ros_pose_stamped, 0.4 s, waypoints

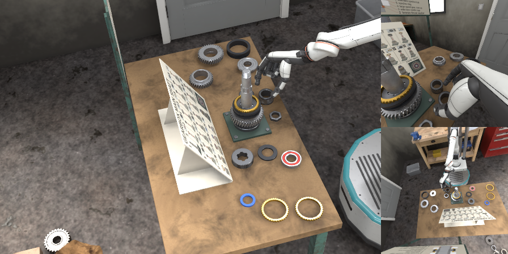R 676 -140 81, 51 27 -82, 48 -88 1, 45, tips 22 20 177, 21 109 179, 9 63 93, -14 60 82, -31 58 74. Camera 1065 1255 1510, -4 -66 -75, -98 15 -9
pose: {position: {x: 0.6762, y: -0.1400, z: 0.0807}, orientation: {x: -0.925, y: -0.235, z: -0.291, w: 0.070}}
gripper: {position: 0.0446}
thumb: {thumb_x: 0.0218, thumb_y: 0.0201, thumb_z: 0.1768}
index: {index_x: 0.0213, index_y: 0.1093, index_z: 0.1788}
middle: {middle_x: 0.0089, middle_y: 0.0628, middle_z: 0.0927}
ring: {ring_x: -0.0144, ring_y: 0.0602, ring_z: 0.0817}
little: {little_x: -0.0310, little_y: 0.0583, little_z: 0.0743}

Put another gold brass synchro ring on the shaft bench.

pose: {position: {x: 0.7244, y: -0.0812, z: 0.1415}, orientation: {x: -0.913, y: -0.278, z: -0.286, w: 0.086}}
gripper: {position: 0.0636}
thumb: {thumb_x: 0.0211, thumb_y: 0.0086, thumb_z: 0.1769}
index: {index_x: 0.0213, index_y: 0.1238, index_z: 0.1782}
middle: {middle_x: 0.0089, middle_y: 0.0620, middle_z: 0.1045}
ring: {ring_x: -0.0144, ring_y: 0.0574, ring_z: 0.0903}
little: {little_x: -0.0306, little_y: 0.0564, little_z: 0.0806}
